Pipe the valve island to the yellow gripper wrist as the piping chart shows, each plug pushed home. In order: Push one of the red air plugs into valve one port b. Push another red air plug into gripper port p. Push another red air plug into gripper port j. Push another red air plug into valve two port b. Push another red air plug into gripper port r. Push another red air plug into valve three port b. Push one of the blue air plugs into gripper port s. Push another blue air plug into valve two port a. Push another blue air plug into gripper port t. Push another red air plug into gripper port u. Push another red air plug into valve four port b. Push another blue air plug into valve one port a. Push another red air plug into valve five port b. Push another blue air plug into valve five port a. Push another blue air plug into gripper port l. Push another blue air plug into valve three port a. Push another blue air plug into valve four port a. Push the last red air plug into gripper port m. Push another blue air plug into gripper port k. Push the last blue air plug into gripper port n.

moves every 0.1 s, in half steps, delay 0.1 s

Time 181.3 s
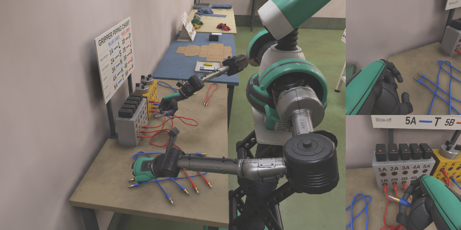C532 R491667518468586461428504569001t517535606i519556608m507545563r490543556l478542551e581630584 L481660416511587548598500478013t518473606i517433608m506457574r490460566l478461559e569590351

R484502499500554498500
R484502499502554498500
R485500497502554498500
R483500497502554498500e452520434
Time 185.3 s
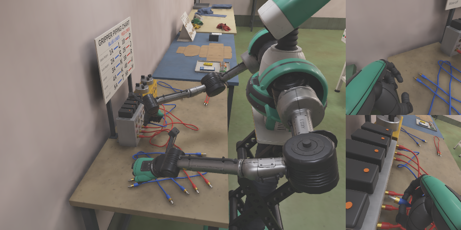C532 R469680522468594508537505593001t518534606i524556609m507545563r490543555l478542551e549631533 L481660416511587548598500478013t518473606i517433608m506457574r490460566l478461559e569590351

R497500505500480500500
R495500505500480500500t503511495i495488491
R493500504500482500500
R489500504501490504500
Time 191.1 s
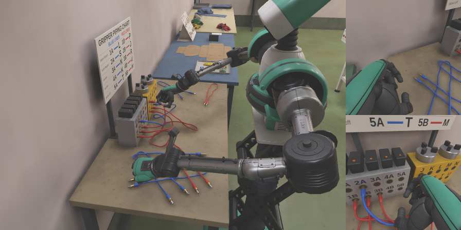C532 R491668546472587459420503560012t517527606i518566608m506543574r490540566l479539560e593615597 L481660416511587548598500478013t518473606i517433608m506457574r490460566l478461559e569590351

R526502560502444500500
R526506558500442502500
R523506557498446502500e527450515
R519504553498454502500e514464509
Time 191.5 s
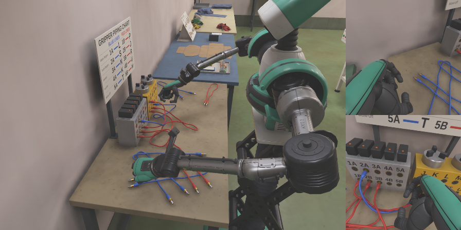C532 R497670557490587452403502524012t517527606i518566608m506543574r490540566l479539560e602604602 L481660416511587548598500478013t518473606i517433608m506457574r490460566l478461559e569590351

R516504550500458502500
R518508548500458502500
R519506547498456502500
R523506546498452502500
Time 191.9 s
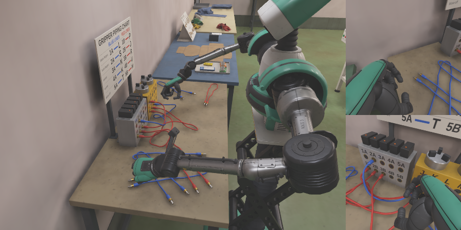C532 R501672566502587451400502498012t517527606i518566608m506543574r490540566l479539560e603602602 L481660416511587548598500478013t518473606i517433608m506457574r490460566l478461559e569590351

R523506546498450502500
R521506543498454502500
R516504529500466502500
R509502517500480502500
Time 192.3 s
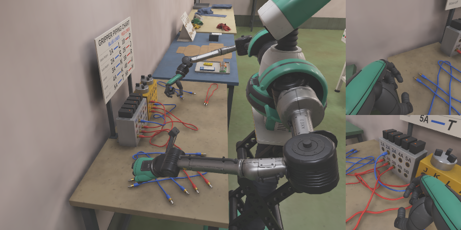C532 R506673575516587453406500467012t517527606i518566608m506543574r490540566l479539560e599606601 L481660416511587548598500478013t518473606i517433608m506457574r490460566l478461559e569590351

R504500507
R500500502500496500500
R500500500
hold
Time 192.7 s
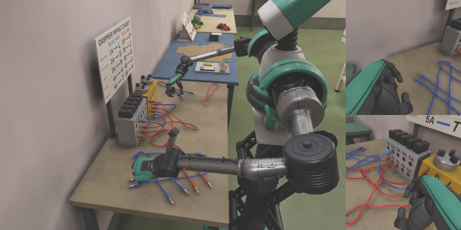C532 R506673576518587453407499463012t517527606i518566608m506543574r490540566l479539560e598607601 L481660416511587548598500478013t518473606i517433608m506457574r490460566l478461559e569590351

B500499500
B500493500
B500483500
B500474500
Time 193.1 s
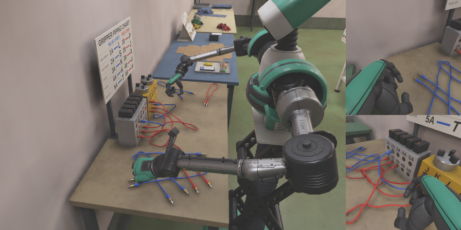C532 R507673578518587454407500463012t517527606i518566608m506543574r490540566l479539560e599606604 L481661418511587549598500478013t518473606i517433608m506457574r490460566l478461559e570590354

B499465500
B499458500
B500452500
B500449500
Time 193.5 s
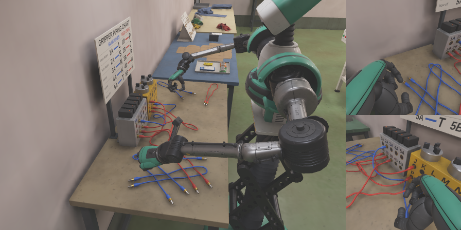C532 R511673596518587454407500463012t517527606i518566608m506543574r490540566l479539560e602606621 L485660436511587548598500478013t518473606i517433608m506457574r490460566l478461559e573590371

B499446500
B499446500
B500447500
B500450500
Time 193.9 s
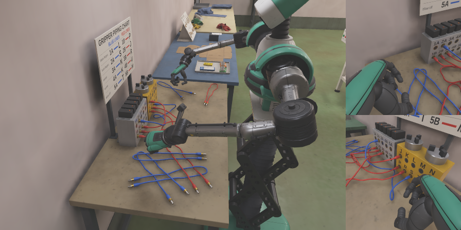C532 R515673619518587454407500463012t517527606i518566608m506543574r490540566l479539560e606606643 L489660459511587548598500478013t518473606i517433608m506457574r490460566l478461559e578590393

B499455500
B499462500
B500470500
B500479500
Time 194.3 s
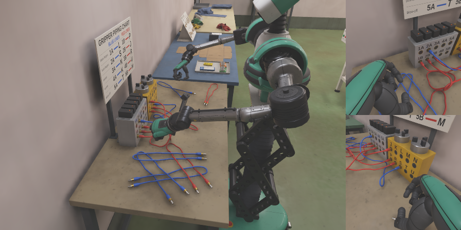C532 R518673635518587453407499463012t517527606i518566608m506543574r490540566l479539560e610606659 L493660476511587548598500478013t518473606i517433608m506457574r490460566l478461559e581590409

B500488500
hold
hold
hold
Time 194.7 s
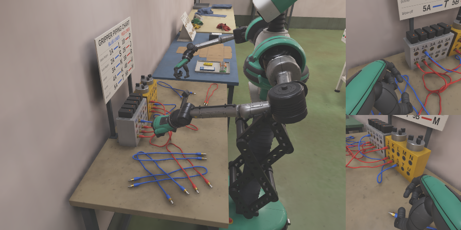C532 R519673638518587453407500463012t517527606i518566608m506543574r490540566l479539560e610606662 L493660478511587548598500478013t518473606i517433608m506457574r490460566l478461559e581590412

hold
hold
hold
hold
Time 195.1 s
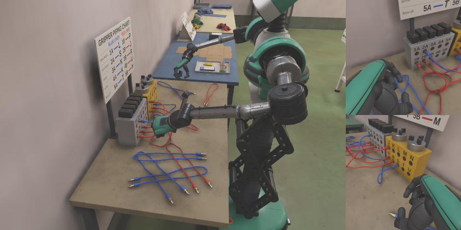C532 R519673638518587454407500463012t517527606i518566608m506543574r490540566l479539560e610606662 L493660478511587548598500478013t518473606i517433608m506457574r490460566l478461559e581590412

hold
hold
R500516498
R502538498
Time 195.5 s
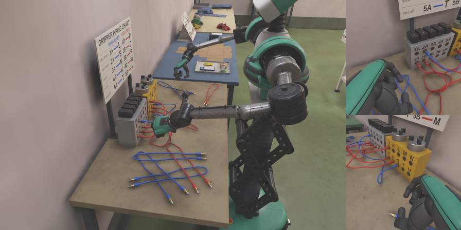C532 R519675637518587454407500463012t517527606i518566608m506543574r490540566l479539560e610607662 L493660478511587548598500478013t518473606i517433608m506457574r490460566l478461559e581590412

R502562498
R500576498502502500500
R500576498
R500566498
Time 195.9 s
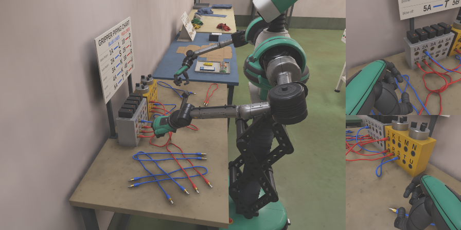C532 R519691637518587454407500463012t517527606i518566608m506543574r490540566l479539560e607614659 L493660478511587548598500478013t518473606i517433608m506457574r490460566l478461559e581590412

R500548500
R502530500
R502514500
hold
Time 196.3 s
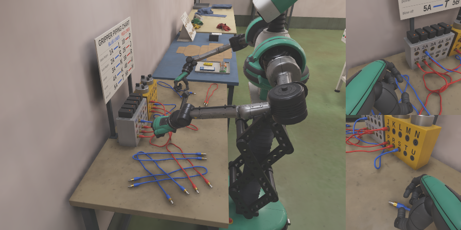C532 R519696637518587454407500463012t517527606i518566608m506543574r490540566l479539560e605618657 L493660478511587548598500478013t518473606i517433608m506457574r490460566l478461559e581590412

hold
hold
hold
R500498502
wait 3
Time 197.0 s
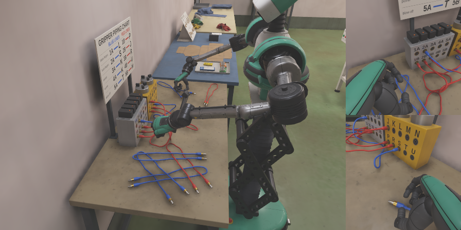C532 R519696637518587454407500464012t517527606i518566608m506543574r490540566l479539560e605617657 L493660478511587548598500478013t518473606i517433608m506457574r490460566l478461559e581590412

R498508498
R497518496498498498500
R495530493
R492536491500498498500
R495536493500498498500
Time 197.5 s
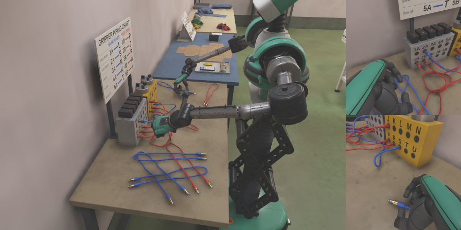C532 R518702636520586453407501462012t517527606i518566608m506543574r490540566l479539560e601621655 L493660478511587548598500478013t518473606i517433608m506457574r490460566l478461559e581590412

R497530496500498498500t500503500i500497500
R500520498t500505500i500495500
R500512500i500495500
R500506500i501494500
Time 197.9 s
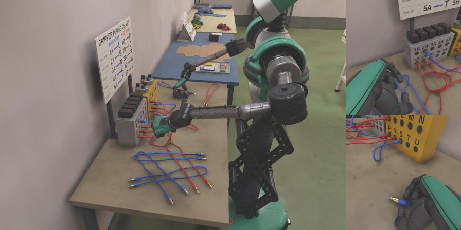C532 R518707635521586453408502462007t517531606i518563608m506543574r490540566l479539560e599624652 L493660478511587548598500478013t518473606i517433608m506457574r490460566l478461559e581590412

Rt500502500i501494500
hold
Rt500499500i500499499
Rt501507496i501491495m500500499r500500498l500500499
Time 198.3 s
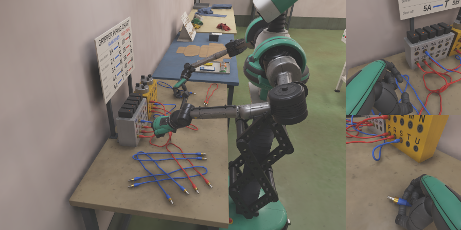C532 R518707635521586453408501462004t517532606i519558608m506543574r490540566l479539560e599624652 L493660478511587548598500478013t518473606i517433608m506457574r490460566l478461559e581590412

Rt502516492i503484490m501500497r500500497l500500497
Rt502518490i504482489l501500497
Rt502514493i503486492m500500497r500500497
Rt501509496i502490495m500500497r500500497l501501498
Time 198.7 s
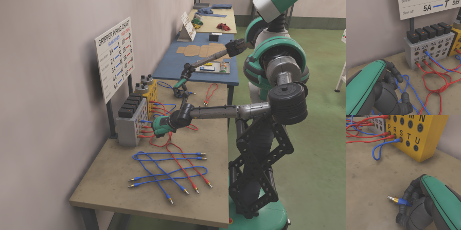C532 R518707635521586453408502462000t518534605i519556607m507543571r490540563l479539557e599624652 L493660478511587548598500478013t518473606i517433608m506457574r490460566l478461559e581590412

R500496500m500500497l500500498
R500492500i502490495m500500497r500500497l500500498e499490506
R500478500m500500497r500500497l500500498
R500460500
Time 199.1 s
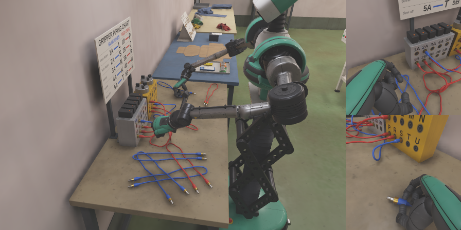C532 R518705635521586453408502462001t518534606i520557608m506543567r491540560l479540554e599623653 L493660478511587548598500478013t518473606i517433608m506457574r490460566l478461559e581590412

R500442500500502500500m500500497r500501497l500501498
R500428498500504500500t501510495i501489494l500501498
R496430493500510500500m500501498
R493442487500522498500t502513493i502487492r499501499l500501499
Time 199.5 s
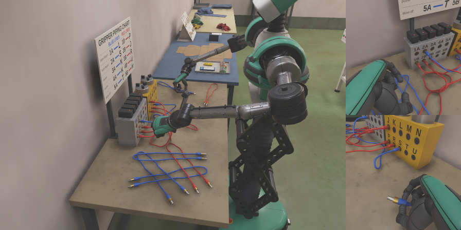C532 R517691635519586453406502465001t517534606i519557608m507543564r491541557l479541552e605615658 L493660478511587548598500478013t518473606i517433608m506457574r490460566l478461559e581590412

R492458481501536496500t502509495i502490494m500501499l500501499
R491472475501546494500t501510495i502489494m500501499r499501499
R490480471501550496500t502513493i503487492r500502499
R489482474499548496500t502515492i503485491
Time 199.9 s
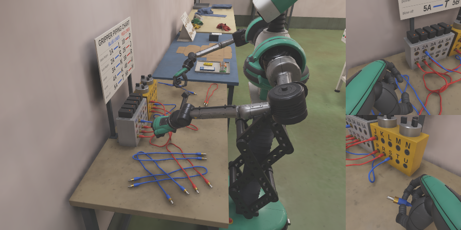C532 R515685630507587450400505495002t517534606i518557608m506545563r490542556l478542551e612608662 L493660478511587548598500478013t518473606i517433608m506457574r490460566l478461559e581590412

R489482476499546496500t503517490i504483489
R489484476499544496500t503519488i505481487
R489484476499542496500t503520487i505480486
R489484474499544494500t503520488
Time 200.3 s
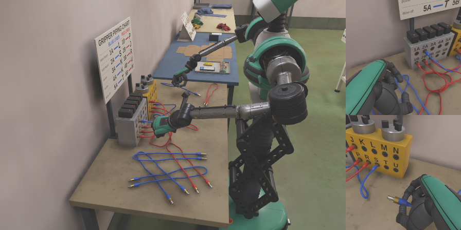C532 R512681624493586450404508527001t517535605i519556607m506545563r490543556l478542551e614604663 L493660478511587548598500478013t518473606i517433608m506457574r490460566l478461559e581590412

R488482472499550494500e501520496
R486484472499552496500e498532492
R486488472497554496500e486534489
R484494471497554496500
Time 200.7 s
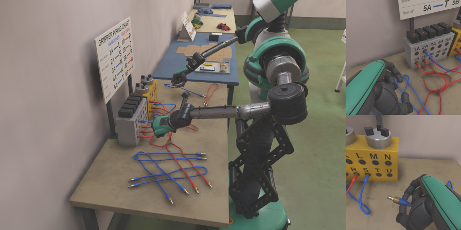C532 R509678619480586454417511555001t517535606i519556608m506545563r490543556l478542551e613609662 L493660478511587548598500478013t518473606i517433608m506457574r490460566l478461559e581590412

R486502470497554496500
R486508470497554496500
R486510470497554496500
R488514468495554497500
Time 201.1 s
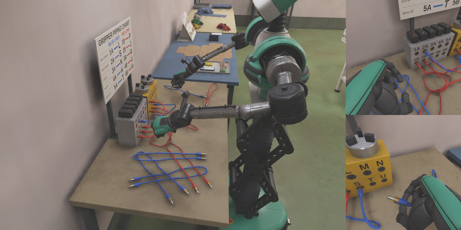C532 R506678613465586462445514582001t517535606i519556608m506545563r490543556l478542551e605619656 L493660478511587548598500478013t518473606i517433608m506457574r490460566l478461559e581590412

R488514468495554497500
R488514468495554497500e443550448
R488514468495554497500e442546444
R486514468496554499500e443544438
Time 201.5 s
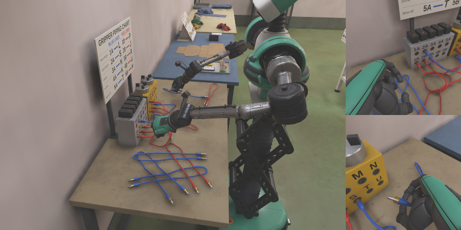C532 R502681606453585477485519597001t517535606i519556608m506545563r490543556l478542551e594630646 L493660478511587548598500478013t518473606i517433608m506457574r490460566l478461559e581590412

R486516468496552499500
R477516474496544499500
R464520485498534498500t502518490i504482488
R454524495498522500500t502514493i503485491m500501499l500500499
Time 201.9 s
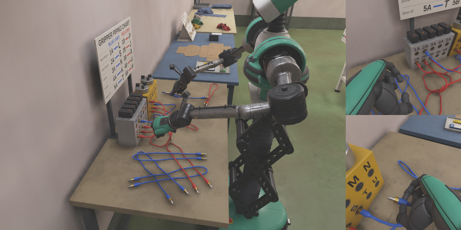C532 R498684602448585489515521597001t517535606i519556608m506545563r490543556l478542551e584637633 L493660478511587548598500478013t518473606i517433608m506457574r490460566l478461559e582590412

R450532504500512500500t502513493i503486491
R455538509t503515492i503484490
R465540507t503517490i503482488m500499500
R479536506t503519488i504481486l500500501
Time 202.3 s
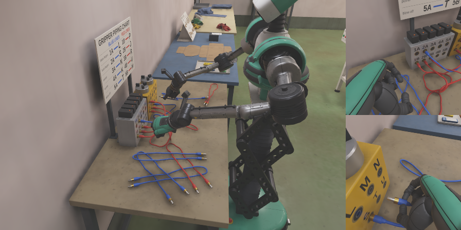C532 R488691603447585494523521595002t517535606i519556608m506546562r490543556l478542550e578638625 L493660478511587548598500478013t518473606i517433608m506457574r490460566l478461559e582590412

R489526504t504520487i504480485
R496514501
R500506500t503516491i503484489
Rt502511494i502487493m500501499r500501499l500500499
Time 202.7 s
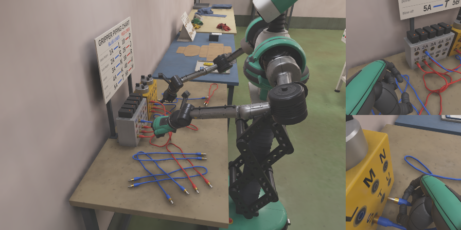C532 R485696603447585494522521595001t517535606i519556607m506545562r490543556l478542551e577639623 L493660478511587548598500478013t518473606i517433608m506457574r490460566l478461559e582590412

Rt502508496i502490495
Rm500501500l501500500
Ri500490494m500500501
hold
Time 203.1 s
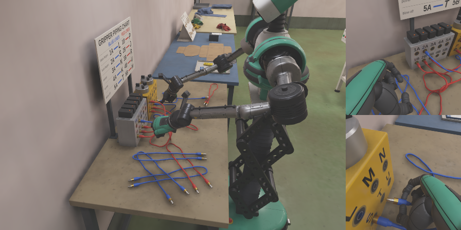C532 R485696603447585494522521595002t517534606i521556608m506546561r490544555l478542550e577639623 L493660478511587548598500478013t518473606i517433608m506457574r490460566l478461559e581590412

R500500500498502500500r500499501
R498500498494504499500e494494501
R496502499491506498500
R494502499489510498500
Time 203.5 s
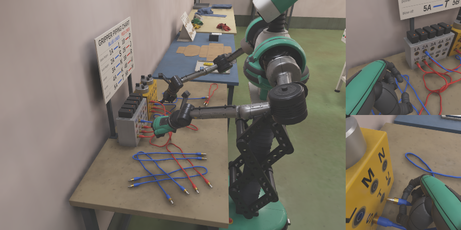C532 R485697603447585492524524594002t517534606i520557608m506546562r490543556l478542551e576638623 L493660478511587548598500478013t518473606i517433608m506457574r490460566l478461559e581590412

R491502498487510498500
R490502500489508498500
R488500500496506499500t502510495i501489494
R490496500504506499500
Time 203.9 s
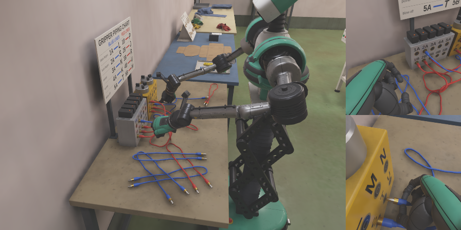C532 R483697603448585489531530590002t517534606i520557608m506546562r490543556l478542551e575638621 L493660478511587548598500478013t518473606i517433608m506457574r490460566l478461559e581590412

R492494502508508498500
R492492500512510498500t502511494i499488493
R490490500512510498500t503514493i499486492
R490490500508506498500t504516491i501484490
